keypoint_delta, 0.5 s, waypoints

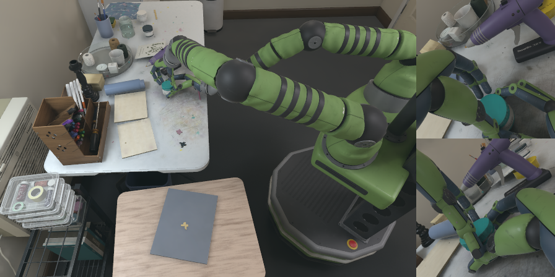R -178 814 875, -90 33 -29, -34 -10 93, 46, tips 18 20 149, 24 80 146, 7 82 146. L -178 778 886, 2 100 -2, 84 -2 -54, 66, tips 15 0 145, 23 -81 144, 6 -81 144. Camera 1569, -1 80 60, 100 1 0

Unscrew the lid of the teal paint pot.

R500500501495499514506503484t502548492i496458485m499474492 L500502499494500501506499503t500500500i500500500m500500500
